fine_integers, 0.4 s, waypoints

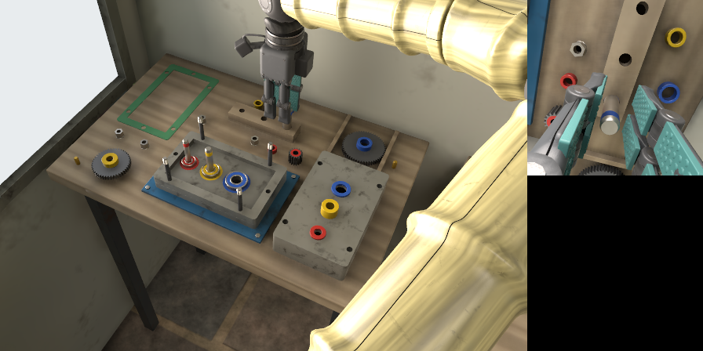R 801 -194 69, -1 -1 -100, 96 -26 -1, 28. Camera 116 -295 707, 62 12 -77, 20 -98 0
80137,-19442,6926,24952,19075,-194,2790

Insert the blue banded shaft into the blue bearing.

80139,-19441,6326,24994,19005,-108,2790
